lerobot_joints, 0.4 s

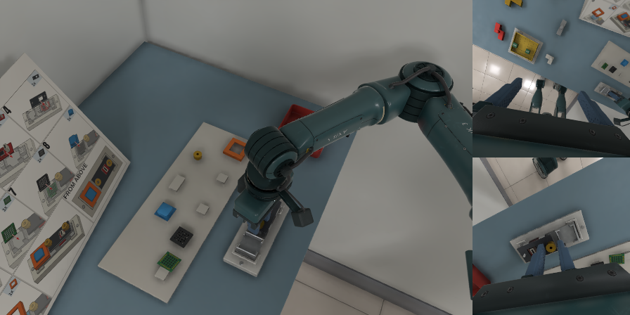R joints 80 68 -80 114 -93 92 -110, 406 -310 55, 0 0 -100, 42 91 0, 25. L joints 135 11 -119 61 -44 97 -139, 507 89 329, 0 0 -100, 0 -100 0, 110. Torso joints 380. Base. Camera 393 62 739, 10 -59 -80, -98 -22 4
{"right_j1.pos": 79.7, "right_j2.pos": 68.3, "right_j3.pos": -79.9, "right_j4.pos": 114.0, "right_j5.pos": -93.0, "right_j6.pos": 92.0, "right_j7.pos": -110.0, "right_grip.pos": 22, "left_j1.pos": 134.6, "left_j2.pos": 11.4, "left_j3.pos": -119.4, "left_j4.pos": 61.3, "left_j5.pos": -44.0, "left_j6.pos": 97.4, "left_j7.pos": -138.7, "left_grip.pos": 100, "t1.pos": 379.5, "forward.pos": 0.0, "left.pos": 0.0, "turn_left.pos": 0.0}

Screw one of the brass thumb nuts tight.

{"right_j1.pos": 78.8, "right_j2.pos": 68.0, "right_j3.pos": -78.9, "right_j4.pos": 113.8, "right_j5.pos": -93.3, "right_j6.pos": 92.5, "right_j7.pos": -153.4, "right_grip.pos": 0, "left_j1.pos": 134.6, "left_j2.pos": 11.4, "left_j3.pos": -119.4, "left_j4.pos": 61.3, "left_j5.pos": -44.0, "left_j6.pos": 97.4, "left_j7.pos": -138.7, "left_grip.pos": 100, "t1.pos": 379.5, "forward.pos": 0.0, "left.pos": 0.0, "turn_left.pos": 0.0}
